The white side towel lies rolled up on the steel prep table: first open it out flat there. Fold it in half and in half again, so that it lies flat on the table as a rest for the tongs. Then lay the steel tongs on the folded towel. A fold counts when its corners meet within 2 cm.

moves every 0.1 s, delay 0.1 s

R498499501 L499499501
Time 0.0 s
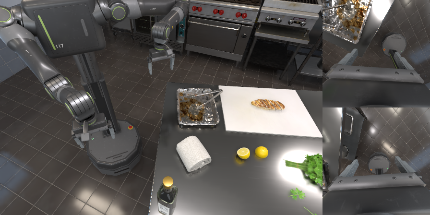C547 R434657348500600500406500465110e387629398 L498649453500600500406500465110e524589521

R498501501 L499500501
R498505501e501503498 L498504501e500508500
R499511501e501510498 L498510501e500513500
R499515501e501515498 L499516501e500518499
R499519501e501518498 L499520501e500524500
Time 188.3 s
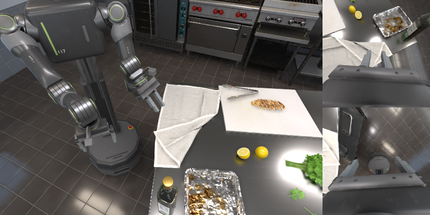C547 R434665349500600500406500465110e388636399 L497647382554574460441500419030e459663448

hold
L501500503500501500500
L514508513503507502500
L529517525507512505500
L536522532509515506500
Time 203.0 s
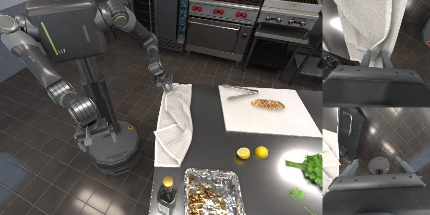C547 R434664349500600500406500465110e387636398 L511701474539592509409538516032e479649542

L502472501503498508500
L500482501502499505500
L498493501501500502500
hold
hold
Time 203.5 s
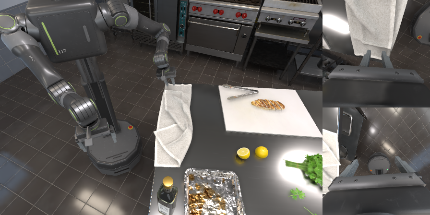C547 R434665348500600500406500465110e387636398 L512690474529595513405527516032e498634540

L499498483499507503494
L498497464498514506500
L497496457498517507500
L496496458498517507500
L495496460497516506500
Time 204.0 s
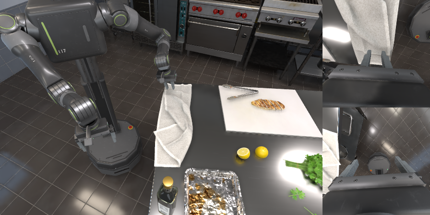C547 R434664348500600500406500465110e387636398 L512689462523597507407520531026e499641531

L495496460497516506500
L494498460498516507500
L493500460498517507500
L491502459499517505500
L489504458501517503500
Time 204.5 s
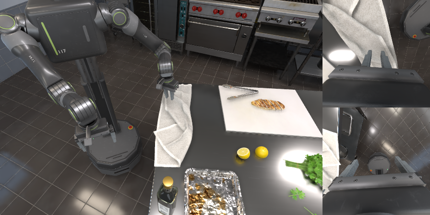C547 R434664349500600500406500465110e387636399 L509688439511599498420510559026e498652511

L487507458502517502500
L486508458502518502500
L486508459501518503500
L487508459501517503500
L487508459502517502500
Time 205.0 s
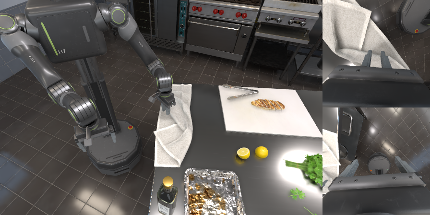C547 R434664348500600500406500465110e387636399 L503693415504600498443504582026e486663483

L487507462502517502500
L491504477500511501500
hold
hold
L500498502
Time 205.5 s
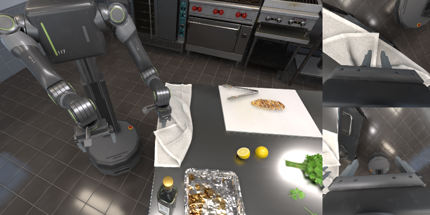C547 R434665348500600500406500465110e387636399 L498696399500600500463500593026e479664467

L499500500500499500503
L495508497
L491517494
L491520495
L493518497500500500503
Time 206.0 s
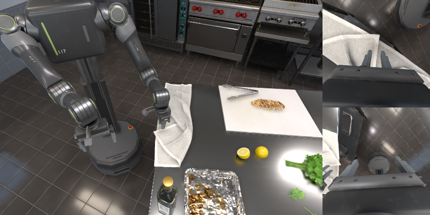C547 R434665348500600500406500465110e387636399 L497700398500600500463500593026e477665466

L496516499
L498514500
L499508500
hold
L499500501500500500497
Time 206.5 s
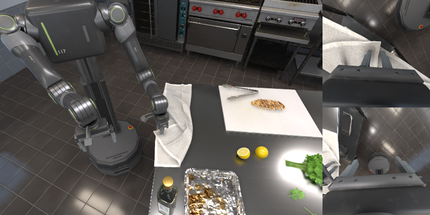C547 R434664349500600500406500465110e388636399 L496708397500600500463500593029e473666466

L499500501500500500490
L499500501500500500490
L499500501500500500490
hold
L498500501500499500490
L498500502500499500490
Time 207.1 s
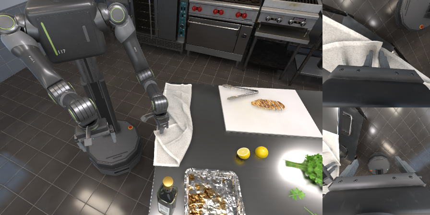C547 R434664348500600500406500465110e388636399 L496708397500600500463500593019e473666466

L498500502500500500490
L499500501501500500495
L499500501
hold
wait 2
L503486494499497501490
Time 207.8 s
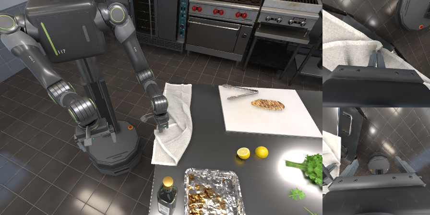C547 R434664348500600500406500465110e388636399 L496708397500600500462500593003e473666466

L508473486499494502500
L510467482499493503500
L510467482498493503500
L511467482498492502500
L513469481498491502500
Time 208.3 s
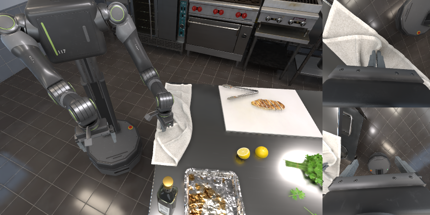C547 R434665348500600500406500465110e388636399 L500696389496600498453500589003e481660459

L516471480498488502500
L519473479499485502500
L521475478499484501500
L523477478498483500500
L524481480498483501500
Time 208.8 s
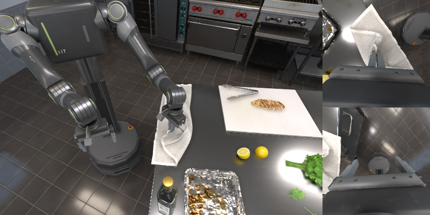C547 R434664348500600500406500465110e387636399 L510681378493600494434500575003e491648447

L525485482498483501500
L526491484498484501500
L527496486498484500500
L528499487498483500500
L526500489498484500500
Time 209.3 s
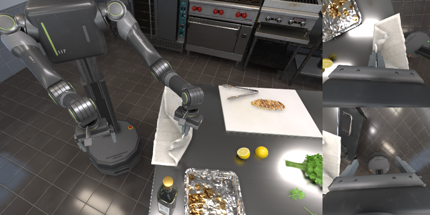C547 R434664348500600500406500465110e387636399 L525675367494599489414500550003e497635438

L515499494499490500500
hold
hold
hold
hold
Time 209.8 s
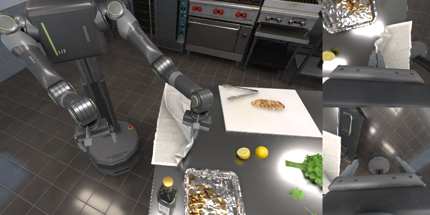C547 R434664348500600500406500465110e387636399 L533675364495599487407500536003e499629435

hold
hold
hold
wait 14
L508489503497497494500
L517480505494495489500
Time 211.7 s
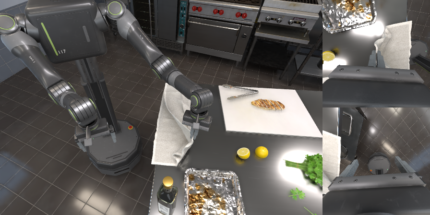C547 R434664348500600500406500465110e387636399 L533675364495599487407500537003e499629435

L522479507492494487500
L523481507492494487500
L525484507493493487500
L527488506494492487500
L528492506494492487500
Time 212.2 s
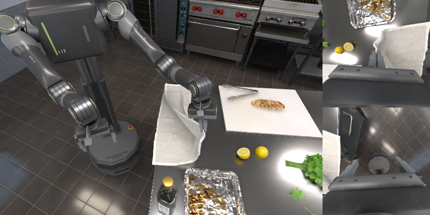C547 R434664349500600500406500465110e387636399 L546666367520595475407526524003e503633444

L528494507494493487500
L517496505496496492500
hold
L499499501500500499500
L498499501
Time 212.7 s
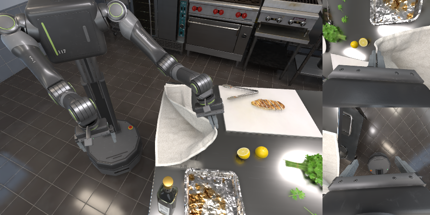C547 R434664348500600500406500465110e387636399 L557663369537588471410542513003e505635449

hold
hold
hold
hold
L498498501
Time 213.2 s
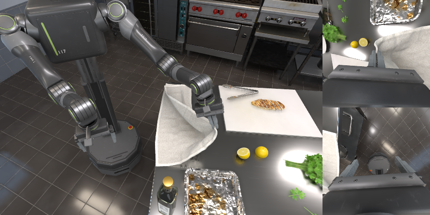C547 R434664348500600500406500465110e387636399 L557663369537588471410542513003e505635449

hold
hold
hold
hold
hold
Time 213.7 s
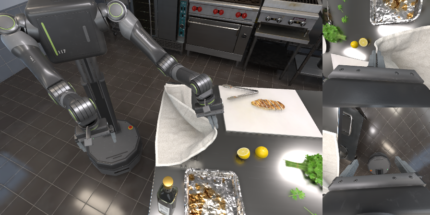C547 R434664348500600500406500465110e387636399 L557663369537588471410542513003e505635449

hold
hold
hold
hold
L497513496499499498500
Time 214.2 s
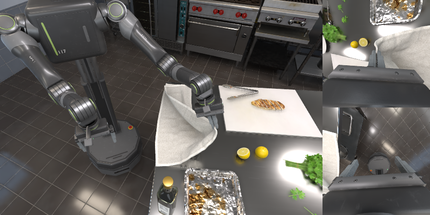C547 R434664348500600500406500465110e387636399 L557663369537588471410542513003e505635449

L496528492498498498500
L495533490498497498500
L492530490497497498500
L482523490498497498500
L471514491499497498500
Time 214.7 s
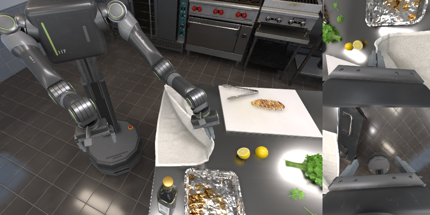C547 R434665348500600500406500465110e387636399 L554679364541586470411545508003e499640446

L464504492499497499500
L461498494500497500500
L459497494500497500500
L459500495500497500500
L459504495501497500500
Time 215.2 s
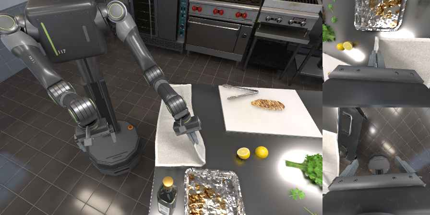C547 R434664348500600500406500465110e387636399 L534681359543585471411546503003e487648443

L459507496502498500500
L459509496502498499500
L460511497502497499500
L463514498501497500500
L467516498501497501500
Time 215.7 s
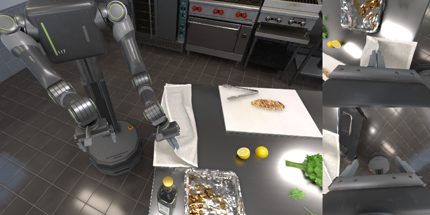C547 R434664348500600500406500465110e388636399 L513686357545586476411547500003e471654439

L470518498502498501500
L472519499502498502500
L473520499502498502500
L474519499501498501500
L483511500
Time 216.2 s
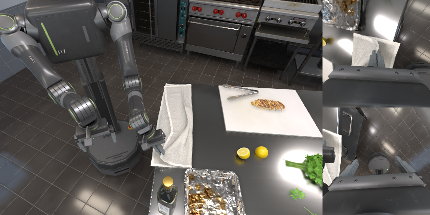C547 R434664348500600500406500465110e388636399 L497697355543588481410544498003e459657437

L494502501500499500500
hold
hold
L499499501
hold
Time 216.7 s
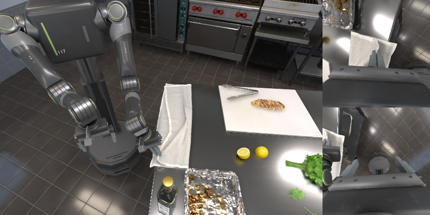C547 R434664348500600500406500465110e388636399 L495699355543588482410544497003e456657437

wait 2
L499499501
L499500501500500501500
L495505501500500506500
L490510501501501512500
L487513501501502516500
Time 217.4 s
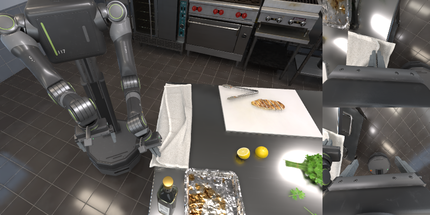C547 R434664348500600500406500465110e388636399 L493701355538591482408538498003e456657437

L487513501500502516525
L492507502500501510500
L496501501
L498499501500500501500
hold
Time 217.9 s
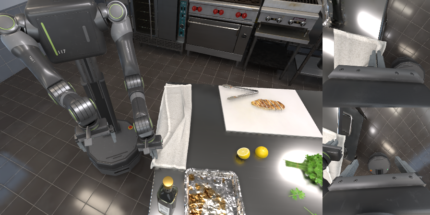C547 R434664348500600500406500465110e388636399 L490706355520596482402521500004e461656437

L499498501
hold
hold
L499498501
L500488502500499502500
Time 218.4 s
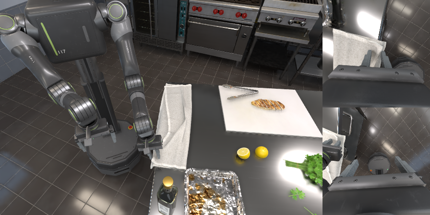C547 R434664348500600500406500465110e388636399 L490706355520596482402520500028e461656437

L501475502500497505500
L502469502500497507500
L501471503500497507500
L501481503
hold
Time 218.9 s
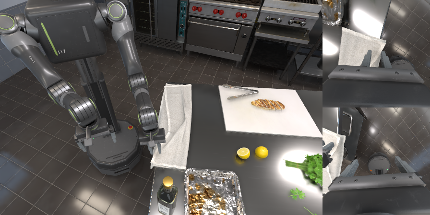C547 R434664348500600500406500465110e388636399 L491693356511598483401511495028e467653436

hold
hold
L502498506501492501540
L507498511501484502540
L509498513500481502540
L508498513501482501540
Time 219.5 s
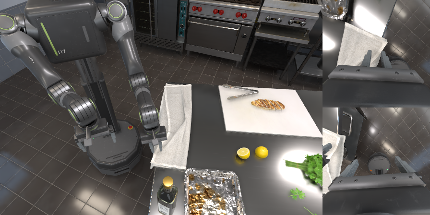C547 R434664348500600500406500465110e388636399 L493692358511598485402509484028e468653436

L508498513501482501540
L508498513501482501540
L508499513501482502539
L507499513501482502500
L507499513501482501500
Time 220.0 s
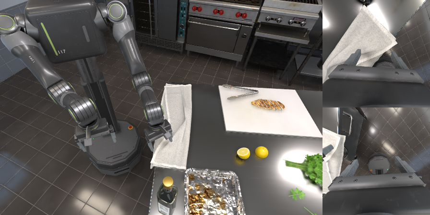C547 R434664348500600500406500465110e388636399 L498692365513599491413507451098e472654439

L507498513501482501500
L507499513501482502500
L507500513500482502500
L508501514500482501500
L508502515500482502500
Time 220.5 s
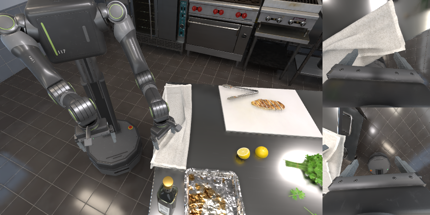C547 R434664348500600500406500465110e388636399 L503692372512599497435505424108e476654442

L508503516500482502500
L508504517499482501500
L508505517499482501500
L508505517499482502500
L508506516499482502500
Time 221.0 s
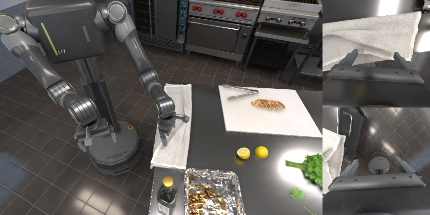C547 R434664348500600500406500465110e388636399 L508695380509600500466503406108e480656449

L508507516499482502500
L507507516499482502500
L507508515500483501500
L506512511500487501500
L504517509500492501500
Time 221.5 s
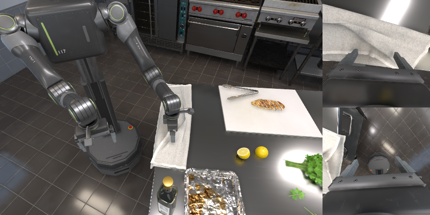C547 R434664348500600500406500465110e387636399 L513699389506600501499501400108e485657457

L502520506
L500520503
L499512501
L498503501
hold
